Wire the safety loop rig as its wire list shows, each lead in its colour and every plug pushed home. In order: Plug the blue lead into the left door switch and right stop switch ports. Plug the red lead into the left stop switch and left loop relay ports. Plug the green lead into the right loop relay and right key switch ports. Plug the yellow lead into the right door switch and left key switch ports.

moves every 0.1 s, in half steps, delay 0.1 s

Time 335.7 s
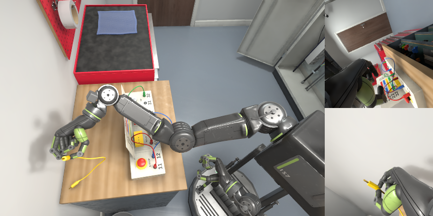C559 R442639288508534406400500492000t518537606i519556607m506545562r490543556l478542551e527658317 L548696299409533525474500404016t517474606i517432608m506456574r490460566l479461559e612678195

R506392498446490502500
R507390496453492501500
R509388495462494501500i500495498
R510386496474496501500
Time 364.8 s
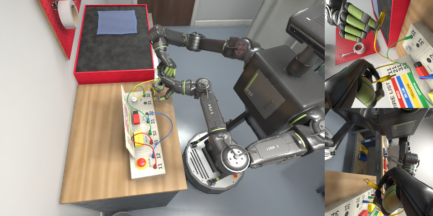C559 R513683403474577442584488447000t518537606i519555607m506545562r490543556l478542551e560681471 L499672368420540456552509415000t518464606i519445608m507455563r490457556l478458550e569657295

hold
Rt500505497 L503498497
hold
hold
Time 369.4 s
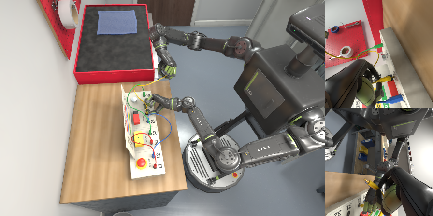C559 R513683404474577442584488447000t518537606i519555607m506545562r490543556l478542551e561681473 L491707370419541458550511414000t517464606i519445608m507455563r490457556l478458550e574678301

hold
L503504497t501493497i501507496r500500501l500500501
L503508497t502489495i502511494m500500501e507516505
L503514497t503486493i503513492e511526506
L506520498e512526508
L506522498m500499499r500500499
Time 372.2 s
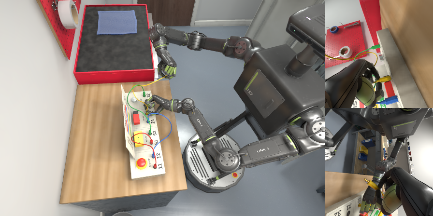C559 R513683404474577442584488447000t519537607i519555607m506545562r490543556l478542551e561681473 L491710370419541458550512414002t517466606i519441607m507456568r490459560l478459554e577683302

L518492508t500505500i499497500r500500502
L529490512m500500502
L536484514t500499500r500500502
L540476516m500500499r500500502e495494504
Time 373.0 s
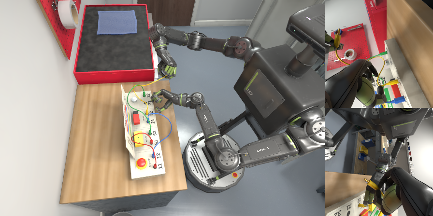C559 R513683404474577442584488447000t519537607i519555607m506545562r490543556l478542551e561681473 L501704375419540458550512414015t517474606i517432608m506457574r490459566l479461559e576683303

hold
hold
hold
R500496497500506503500 L507488502
R496496495500512506500 L513476502
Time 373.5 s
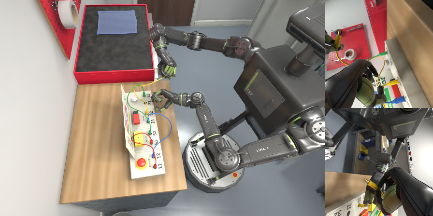C559 R513683404474577442584488447000t518537607i519555607m506545562r490543556l478542551e561681473 L501704375419540458550512414015t517474606i517432608m506457574r490460566l479461559e576683303

R491496489501520510500 L523464499503500497500
R484494485499530514500 L531454489506500495500
R476492478499542520500 L536448471514502488500
R471492475498550523500 L538448449521504482500e507480438
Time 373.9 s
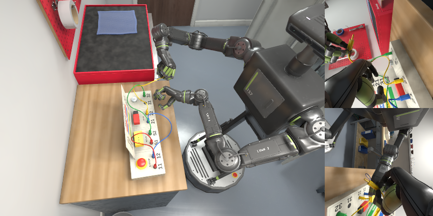C559 R510682402460575447575494435000t518537607i519555607m506545562r490543556l478542551e564681474 L505697375419543459550512414015t517474606i517432608m506457574r490460566l479461559e576681301

R468494472500554524500 L537458420527504474500e522482409
R467494471498556525500 L536468398535504467500e539484389
R465494469498558525500 L534476383540506463500
R465494469498556525500e496526480 L534478378541506462500
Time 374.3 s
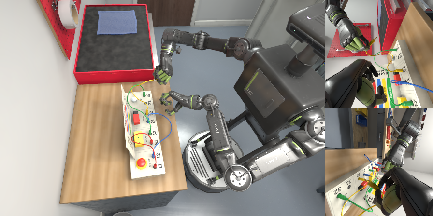C559 R501681398431565468545504411000t518537607i519555607m506545562r490543556l478542551e569683477 L514689360428564473550520416015t517474606i517432608m506457574r490460566l479461559e581677282

R463494469498554528500t500506497i501495498e485542458 L533480376541506462500
R461500470498552525500e480556438 L532482378541508462500
R464514473497546521500 L530482379541506462500
R468530478499538517500 L528482383540506463500
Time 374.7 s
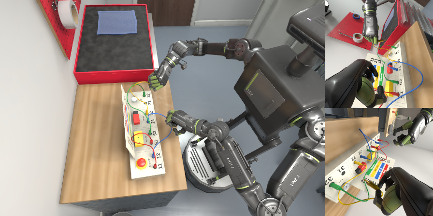C559 R492681393413549500505508400000t518537606i519555608m506545562r490543556l478542551e566691469 L522686335449586499553530421015t517474606i517432608m506457574r490460566l479461559e599671257

R474552485500526513500 L524484400535504467500
R479566491499516508500 L520486419529504475500
R486570496500508503500 L515492447518504481500
R490562498 L511496470511502488500
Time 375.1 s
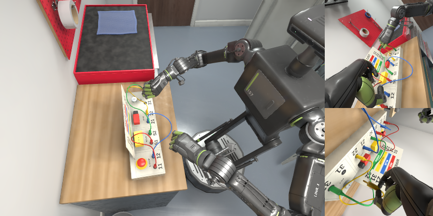C559 R486691389410541518484507402000t518537606i519555608m506545562r490543556l478542551e569703458 L528683314470593523559537428015t517474606i517432608m506457574r490460566l479461559e615666246

R494544500 L507498486506500495500
R498526501
hold
R503502500 L501498502
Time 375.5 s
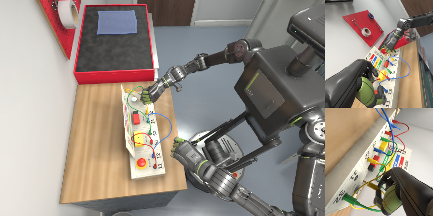C559 R484701389411541519483507402000t518537606i519555608m506545562r490543556l478542551e573706457 L529682310475592529560538430015t517474606i517432608m506457574r490460566l479461559e617667245

hold
hold
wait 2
R501496502 L501498502
R500496503
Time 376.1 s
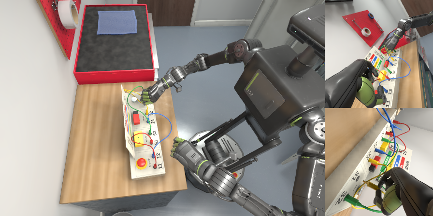C559 R484702389411541519483507402000t518537606i519555608m506545562r490543556l478542551e574706457 L529683310475593529560538430015t517474606i517432608m506457574r490460566l479461559e617667245

L501498502
hold
hold
R498502501
R497508500
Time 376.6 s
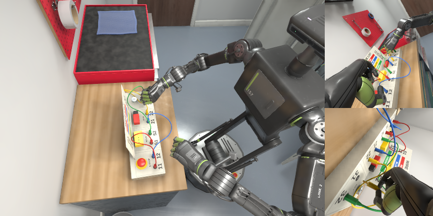C559 R484701389411541519483507402000t518537606i519555608m506545562r490543556l478542551e574706457 L529683310475593529560538430015t517474606i517432608m506457574r490460566l479461559e617667245

R496512498
R496512498
R499512498
R500512500
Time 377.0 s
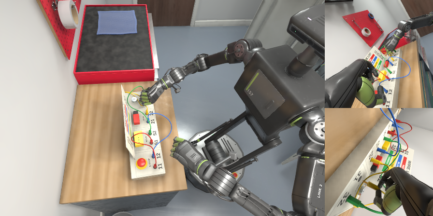C559 R482704389411541519483507402000t518537606i519555608m506545562r490543556l478542551e574706457 L529683310475593529560538430015t517474606i517432608m506457574r490460566l479461559e617667245

R500510500
R503506500
R515502503
R525496505
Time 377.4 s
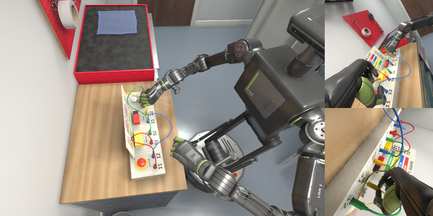C559 R482706389411541519483507402000t518537606i519555608m506545562r490543556l478542551e575707457 L529683310475593529560538430015t517474606i517432608m506457574r490460566l479461559e617667245

R529496506
R528498508
R518506506
R508510503
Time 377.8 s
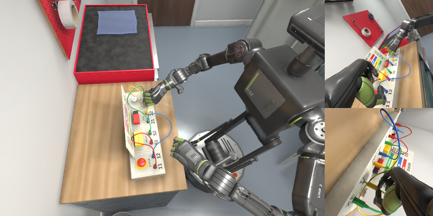C559 R487706390411541519483507402000t518537606i519555608m506545562r490543556l478542551e578707459 L529683310475593529560538430015t517474606i517432608m506457574r490460566l479461559e617667245

hold
hold
R501510502t500507496i501493496m500500501
R503514500t501512493i502489493r500499501l500500501
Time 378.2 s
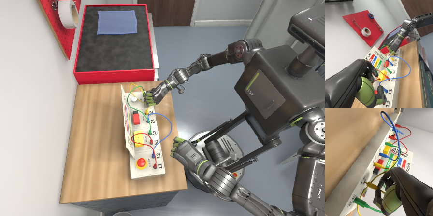C559 R488706390410540519483507402000t518537606i519555608m506545562r490543556l478542551e579707459 L529683310475593529560538430015t517474606i517432608m506457574r490460566l479461559e617667245

R504520499t501514492i502487492
R506520500i503487492 L503498503
R507526502r500501499l500500499
R505534503
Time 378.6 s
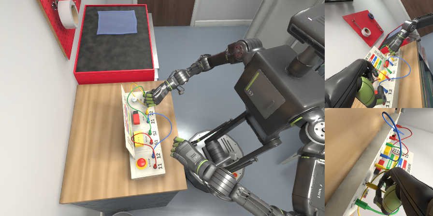C559 R488707390410539518483506402000t518539606i519555608m506545563r490542557l478542552e580708459 L529682310475592529560538430015t517474606i517432608m506457574r490460566l479461559e617667245

R504542502
R507550502
R507548502
R507550502
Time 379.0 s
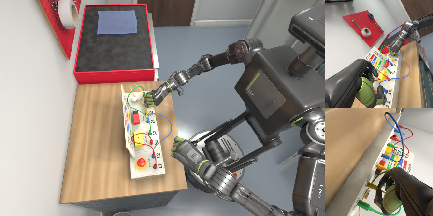C559 R488709390409538518483505402000t517539606i519555608m506545563r490543556l478542551e582709459 L530682311475592529560538430015t517474606i517432608m506457574r490460566l479461559e617667245

hold
R507548502
R507538502
R507528502
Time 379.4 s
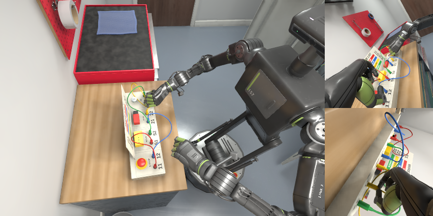C559 R488709390409537518483505402000t517539606i519555608m506545563r490543556l478542551e582709459 L530682311475592529560538430015t517474606i517432608m506457574r490460566l479461559e617667245

R505518503
R504510502e502504496
R504508502e503506495
Re503504497
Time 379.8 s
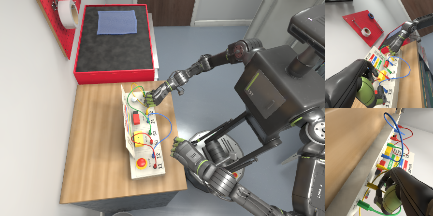C559 R488709390410540518483506402000t518539606i519555608m506545563r490543556l478542551e581709459 L529683310475593529560538430015t517474606i517432608m506457574r490460566l479461559e617667245

hold
hold
R504502502t502511493i503488492r500499501l500500501
R501496502t501502498i501498496m500500502r500499502l500500503
R501494502t499491500i499509499m500499506r500499505l501498506
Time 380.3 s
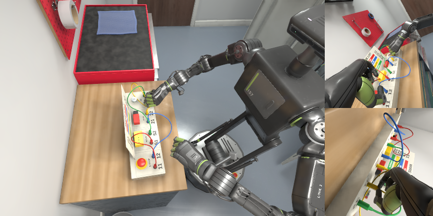C559 R488709390411541519483507402000t518539606i519555608m506545563r490543556l478542551e581709458 L529683311475593529560538430015t517474606i517432608m506457574r490460566l479461559e617667245

R504494502t499488502i498512500m500499506r500498506l501498507
R511494498t499487502i498513501r500499504
R520494496t500493501i499510501m500500505l501499503
R532490494t500498499i499506500m500499505r500500502
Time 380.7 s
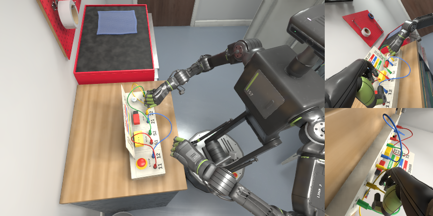C559 R490708390411541519483507402015t517526607i517568608m506544570r490541562l478540558e581709459 L529683311475593529560538430015t517474606i517432608m506457574r490460566l479461559e617667245

R539484493
R543476492r500500502
R543470492i500500499r500500502 L503498500
R527478495i500499500
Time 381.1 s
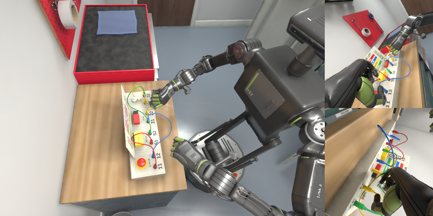C559 R497704388411541519483507402017t517526606i517572608m506543574r490541564l479539559e583710459 L529683311475593529560538430015t517474606i517432608m506457574r490460566l479461559e617667245

Ri500497500r500499501
Ri500497500r500499501
hold
L504498502t499507500i499494500
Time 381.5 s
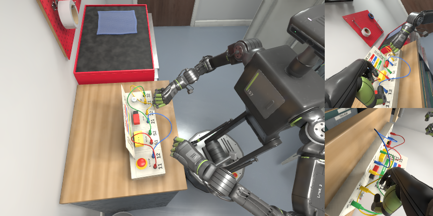C559 R499703388411541519483507402015t517526606i517569607m506543574r490540566l479539559e584710458 L529683311475593529560538430015t517474606i517432608m506457574r490460566l479461559e617667245

Ri500499500 L513496502t498510501i499491500
L524492503
L543486507
L562482510t500502500
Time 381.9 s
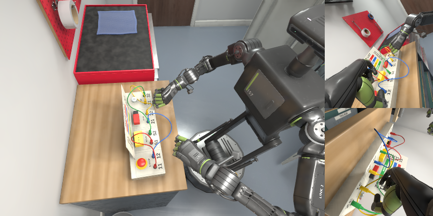C559 R499703388411541519483507402015t517526606i517568607m506543574r490540566l479539559e584710458 L532682311475593529560538430028t515483607i516423608m506457574r490460566l479461559e618667244

L577472513
L583464513
L581460514
L573462514
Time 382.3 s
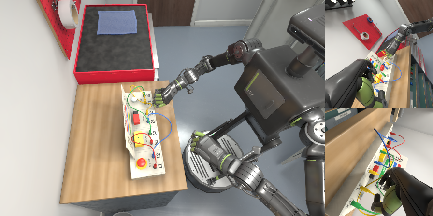C559 R500703388411541519483507402015t517526606i517568607m506543574r490540566l479539559e584710458 L549676314475593528560538430030t516484607i516423608m506457574r490460566l479461559e629663240

L553470510e536474490
L534480505
L517488504
hold
